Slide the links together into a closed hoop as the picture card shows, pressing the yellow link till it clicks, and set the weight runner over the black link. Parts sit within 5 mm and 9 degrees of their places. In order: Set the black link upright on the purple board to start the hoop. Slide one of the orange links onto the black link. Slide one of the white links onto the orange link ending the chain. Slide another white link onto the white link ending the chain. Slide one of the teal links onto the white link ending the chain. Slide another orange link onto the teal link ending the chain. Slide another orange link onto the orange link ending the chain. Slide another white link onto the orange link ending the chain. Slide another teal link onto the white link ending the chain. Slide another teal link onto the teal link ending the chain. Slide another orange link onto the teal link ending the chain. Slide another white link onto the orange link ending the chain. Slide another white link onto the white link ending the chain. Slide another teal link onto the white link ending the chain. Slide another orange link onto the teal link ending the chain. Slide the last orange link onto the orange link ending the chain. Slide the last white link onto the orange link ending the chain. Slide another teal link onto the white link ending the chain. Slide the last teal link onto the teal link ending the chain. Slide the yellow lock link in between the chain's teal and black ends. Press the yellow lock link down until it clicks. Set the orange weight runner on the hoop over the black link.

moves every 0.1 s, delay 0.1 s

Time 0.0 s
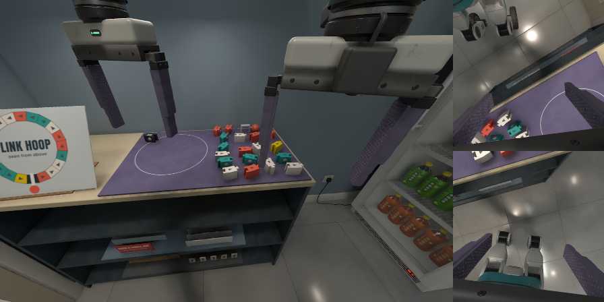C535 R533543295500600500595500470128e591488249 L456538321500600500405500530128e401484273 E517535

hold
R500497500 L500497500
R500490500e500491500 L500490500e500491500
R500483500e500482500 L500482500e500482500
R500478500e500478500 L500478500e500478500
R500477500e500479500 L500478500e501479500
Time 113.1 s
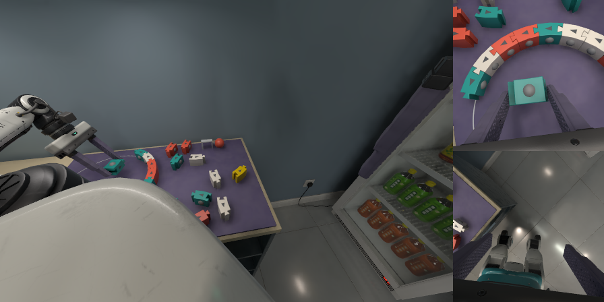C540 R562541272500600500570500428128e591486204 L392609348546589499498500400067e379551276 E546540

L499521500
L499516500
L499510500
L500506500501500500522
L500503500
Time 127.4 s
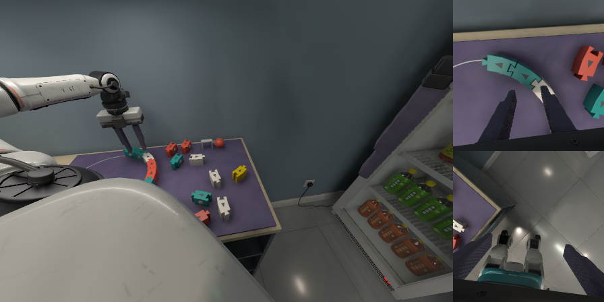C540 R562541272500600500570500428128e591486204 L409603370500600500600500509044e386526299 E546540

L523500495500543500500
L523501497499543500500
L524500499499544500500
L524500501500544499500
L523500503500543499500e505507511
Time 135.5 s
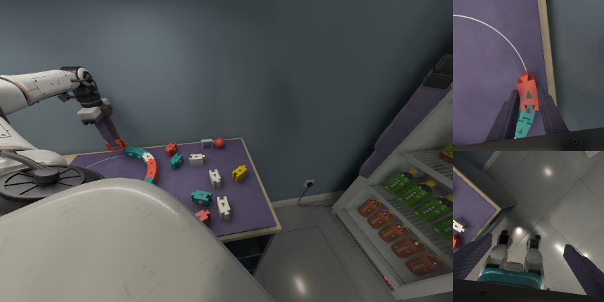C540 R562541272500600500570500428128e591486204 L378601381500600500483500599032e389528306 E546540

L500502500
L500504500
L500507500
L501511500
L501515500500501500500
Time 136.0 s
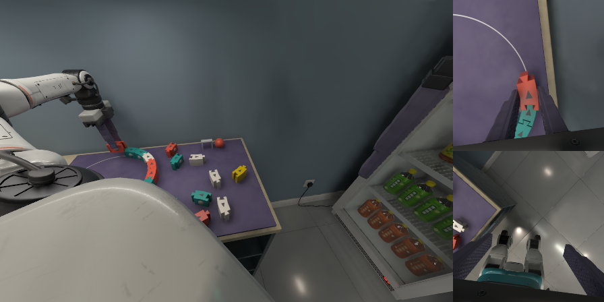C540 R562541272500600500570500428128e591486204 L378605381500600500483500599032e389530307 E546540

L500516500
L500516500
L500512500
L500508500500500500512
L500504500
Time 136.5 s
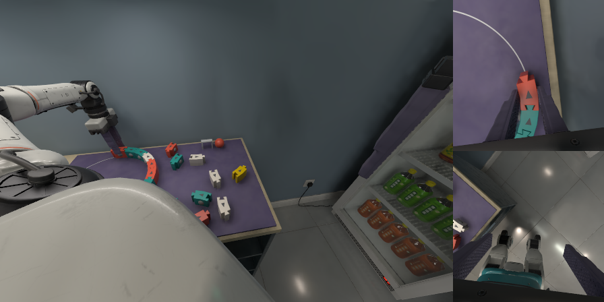C540 R562541272500600500570500428128e591486204 L379613381500600500484500599032e390531308 E546540

hold
hold
hold
hold
L500492499
L501484499
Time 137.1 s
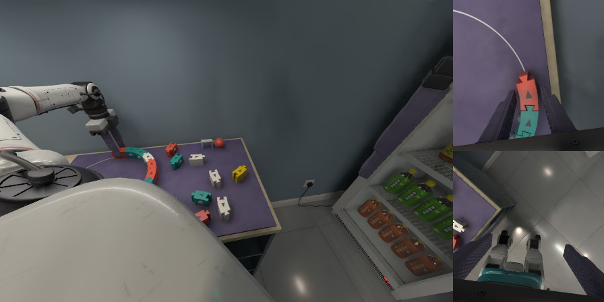C540 R562541272500600500570500428128e591486204 L379612381500600500484500599044e389530307 E546540

L507481496501503500500
L517481493500506500500
L531485493500509500500e495496490
L544492494500513500500e497499495
L555496493500516500500e499499498
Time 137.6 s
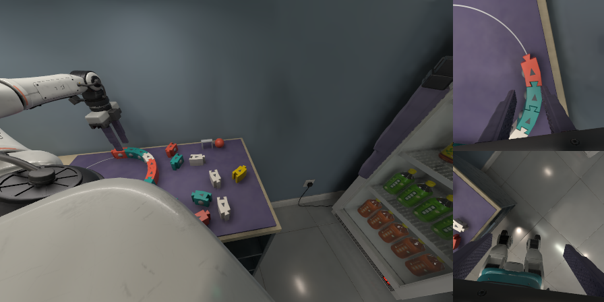C540 R562541272500600500570500428128e591486204 L392603378499600501499499600044e387528303 E546540

L562499492499518499500
L564500490499519499500
L564501486499519499500
L563501482500519499500
L562500480500519499500e507507513
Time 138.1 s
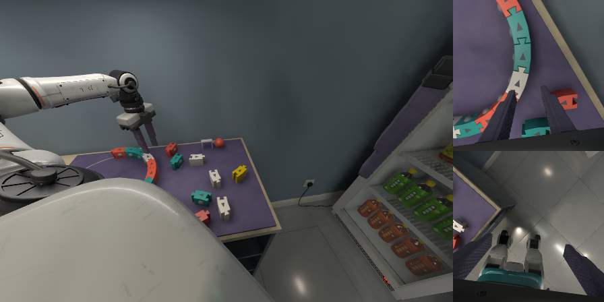C540 R562541272500600500570500428128e591486204 L427603371499600501534499594044e389528306 E546540

L561500477499518499500e509509516
L560500474499519499500e510512518
L558500470499519500500
L556500467500519500500
L554501463499519499500
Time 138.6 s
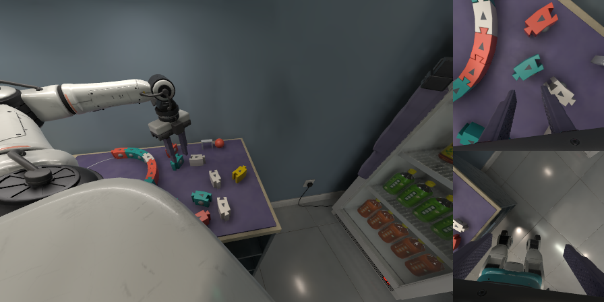C540 R562542272500600500570500428128e591486204 L460603355499600501566500575044e396534317 E546540

L552500461499519499500
L548501458499519500500
L546501455499518500500
L543500451499518499500
L538500450499518499500
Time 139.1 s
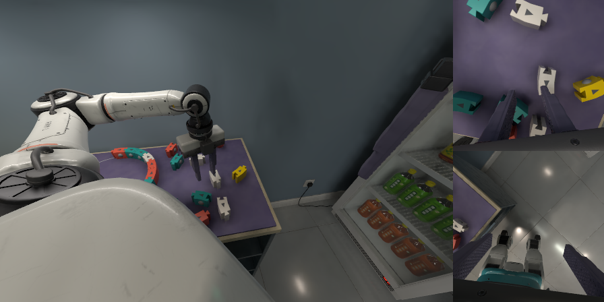C540 R562542272500600500570500428128e591486204 L487603331499600501588500547044e412543332 E546540

L530503455499516499500
L521506464499513500500
L513507475499508500500
L508506485500505500500
L503504493
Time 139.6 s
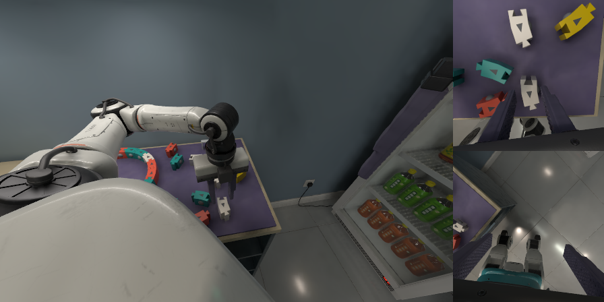C540 R562542272500600500570500428128e591486204 L498606313499600501596500527044e429550339 E546540

hold
hold
hold
L500506501
L500512501
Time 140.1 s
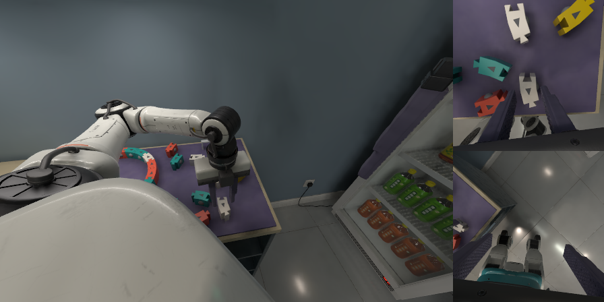C540 R562542272500600500570500428128e591486204 L498607313500600501596500527044e429551339 E546540

L500513501
L500512500
L500509500
L500506500500500499477
hold
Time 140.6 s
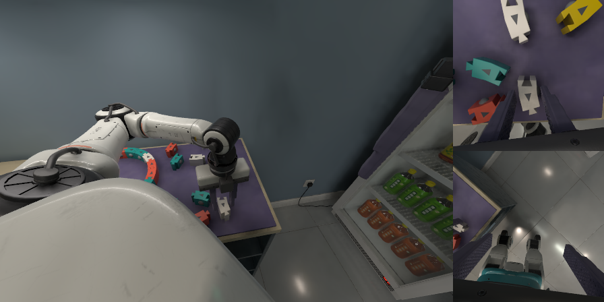C540 R562542272500600500570500428128e591486204 L498613313500600501596500527044e427553338 E546540

hold
L500500500
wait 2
L500499500
L500491500
L500482500
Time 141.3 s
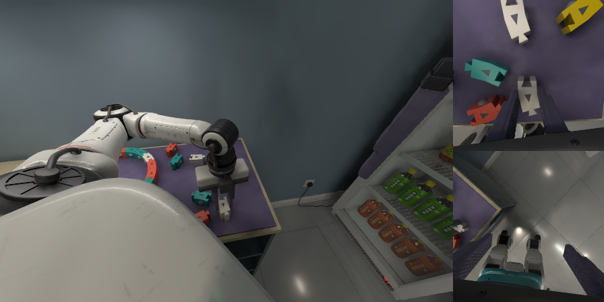C540 R562542272500600500570500428128e591486204 L498612313500600500596500527032e427552338 E546540

L500476500
L500473501
L498475508499505501500
L495480517499511501500
L491488531500519500500
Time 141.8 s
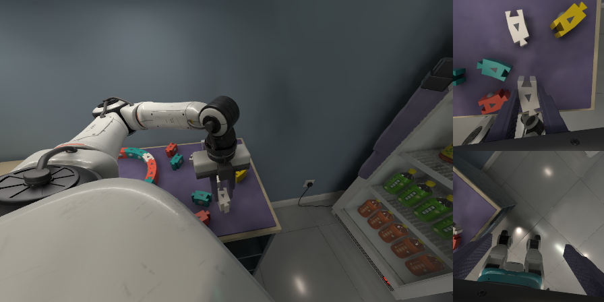C540 R562542272500600500570500428128e591486204 L497599316500600500598500521032e427548339 E546540

L486495543501527500500
L481499551500533500500
L477500555501537500500
L473500556501538500500
L470500555501538500500
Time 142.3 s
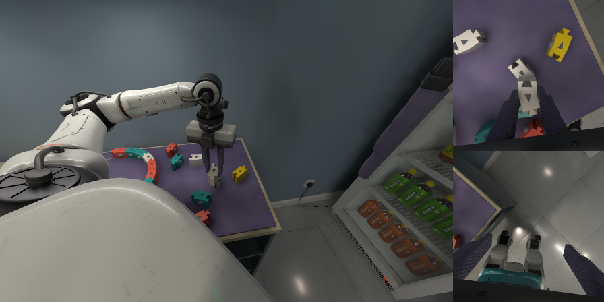C540 R562542272500600500570500428128e591486204 L487597342500600499593500463032e413543332 E546540

L467500554501539500500
L463500553501540500500
L459500551501540500500
L456500548502540500500
L459500540502535500500
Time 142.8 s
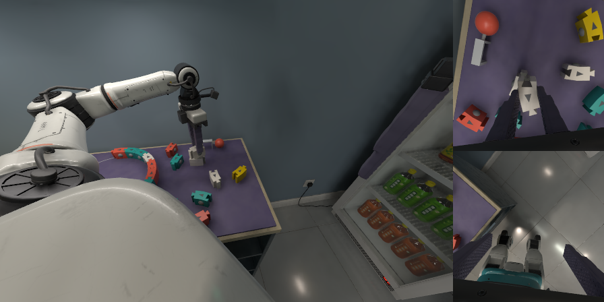C540 R562542272500600500570500428128e591486204 L467597371500600499543499410032e406539327 E546540

L466500530501528500500
L477500520501519501500
L487500512501512501500
L494501506
L498500502500502500500
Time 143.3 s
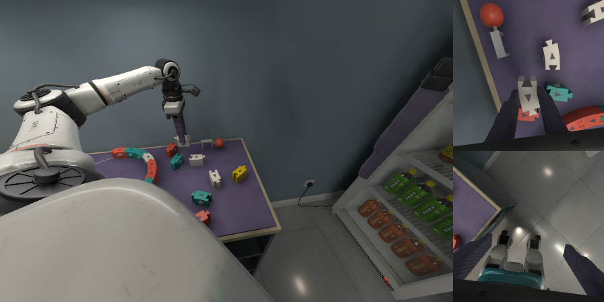C540 R562542272500600500570500428128e591486204 L453597383500600500504500400032e405539326 E546540

hold
hold
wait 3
L501500500
hold
hold
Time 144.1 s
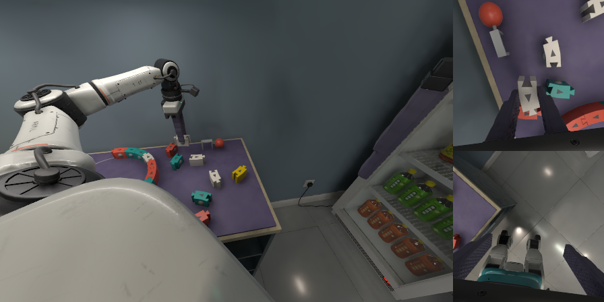C540 R562542272500600500570500428128e591486204 L453597384500600500503500400032e405539326 E546540

hold
B500500506
B500500519
L499500500 B500500535
R499500501 B500500549
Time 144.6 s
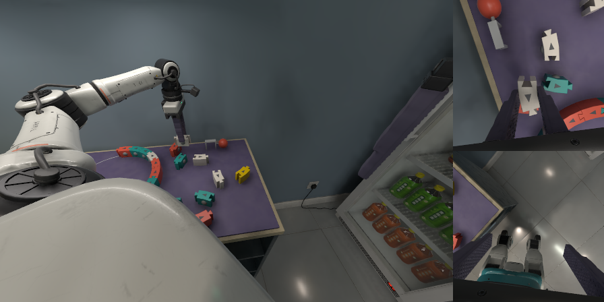C540 R562542272500600500570500428128e591486204 L452597384500600500503500400032e405539326 E546540

L498500500 B500500559
B500500565
R499500500 L499500500 B500500567
B500500566
B500500560
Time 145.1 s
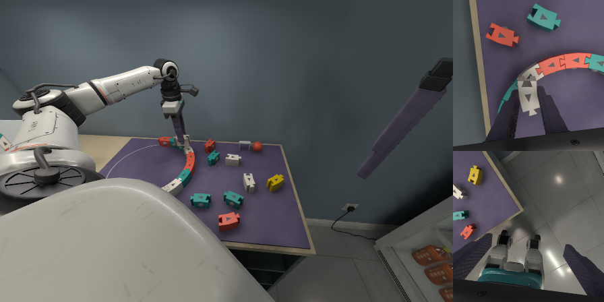C540 R562542272500600500570500428128e591486204 L452597384501600500503500400032e404539326 E546540

B500500551
L501500499500500501500 B500500538
R501500499 L502500500 B500500524
hold
L502499500
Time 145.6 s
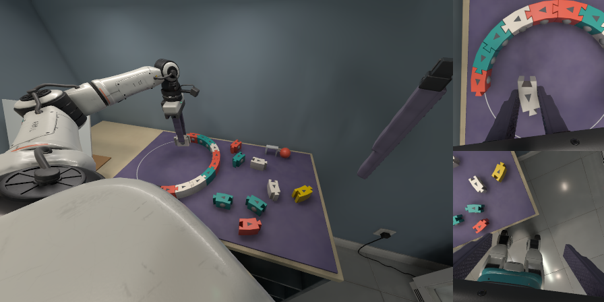C540 R562542272500600500570500428128e591486204 L452597384500600500503500400032e405539326 E546540

hold
R501500500 L500500500
hold
R500500500
hold
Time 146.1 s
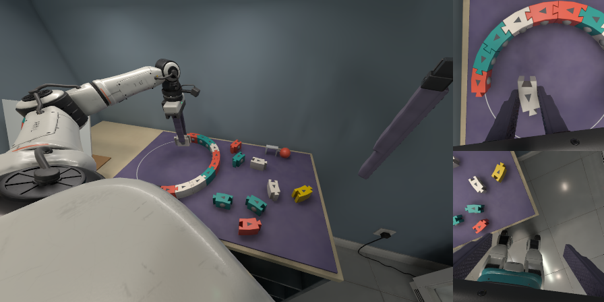C540 R562542272500600500570500428128e591487204 L453597384500600500503500400032e405539326 E546540

hold
L498500506
L497500513
L495500523
L492500532
L490500539
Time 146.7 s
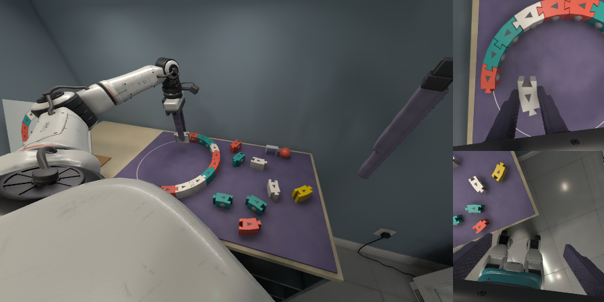C540 R562542272500600500570500428128e591487204 L450597393500600499503499400032e411542331 E546540

L489500543
L490502538501499501500
L492504530
L494507521
L497508512
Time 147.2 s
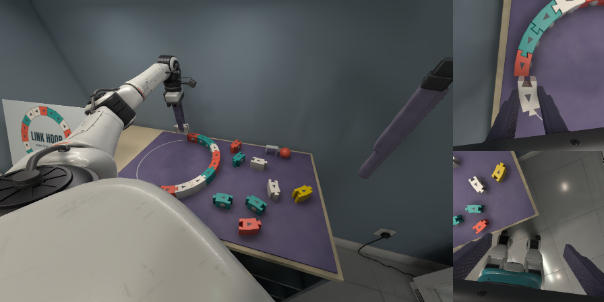C540 R562542272500600500570500428128e591486204 L445599411500600499504499400032e428545340 E546540

L498508506
L499507502
L500504500
L500501500
hold
